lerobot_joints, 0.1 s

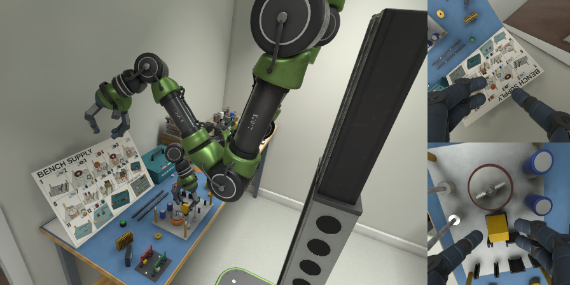R joints -36 14 61 23 -104 40, 387 45 862, 6 -2 -100, 100 -7 6, 40, tips 0 -29 146, 12 28 147, -12 28 146. L joints -2 5 134 -31 -87 -140, 535 269 1242, 37 4 -93, 64 71 29, 31, tips 0 25 145, 12 -23 146, -12 -23 146. Torso joints 828. Base. Camera -1 706 1556, 35 -82 -46, -89 -44 9
{"right_j1.pos": -36.0, "right_j2.pos": 14.1, "right_j3.pos": 60.9, "right_j4.pos": 22.9, "right_j5.pos": -103.7, "right_j6.pos": 40.1, "right_grip.pos": 31, "right_thumb_x.pos": 0.0, "right_thumb_y.pos": -28.8, "right_thumb_z.pos": 145.6, "right_index_x.pos": 11.5, "right_index_y.pos": 27.7, "right_index_z.pos": 146.9, "right_middle_x.pos": -11.5, "right_middle_y.pos": 28.1, "right_middle_z.pos": 146.3, "left_j1.pos": -2.1, "left_j2.pos": 4.6, "left_j3.pos": 133.8, "left_j4.pos": -30.9, "left_j5.pos": -86.6, "left_j6.pos": -140.1, "left_grip.pos": 24, "left_thumb_x.pos": 0.0, "left_thumb_y.pos": 24.5, "left_thumb_z.pos": 145.1, "left_index_x.pos": 11.5, "left_index_y.pos": -23.4, "left_index_z.pos": 146.4, "left_middle_x.pos": -11.5, "left_middle_y.pos": -23.3, "left_middle_z.pos": 146.2, "t1.pos": 827.7, "forward.pos": 0.0, "left.pos": 0.0, "turn_left.pos": 0.0}

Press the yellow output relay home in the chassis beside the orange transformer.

{"right_j1.pos": -33.8, "right_j2.pos": 14.7, "right_j3.pos": 61.5, "right_j4.pos": 24.8, "right_j5.pos": -103.1, "right_j6.pos": 43.6, "right_grip.pos": 31, "right_thumb_x.pos": 0.0, "right_thumb_y.pos": -28.2, "right_thumb_z.pos": 145.1, "right_index_x.pos": 11.5, "right_index_y.pos": 27.6, "right_index_z.pos": 146.9, "right_middle_x.pos": -11.5, "right_middle_y.pos": 27.7, "right_middle_z.pos": 146.2, "left_j1.pos": -2.1, "left_j2.pos": 4.7, "left_j3.pos": 133.7, "left_j4.pos": -30.9, "left_j5.pos": -86.6, "left_j6.pos": -140.0, "left_grip.pos": 24, "left_thumb_x.pos": 0.0, "left_thumb_y.pos": 24.8, "left_thumb_z.pos": 145.0, "left_index_x.pos": 11.5, "left_index_y.pos": -23.0, "left_index_z.pos": 146.3, "left_middle_x.pos": -11.5, "left_middle_y.pos": -23.4, "left_middle_z.pos": 146.1, "t1.pos": 827.7, "forward.pos": 0.0, "left.pos": 0.0, "turn_left.pos": 0.0}
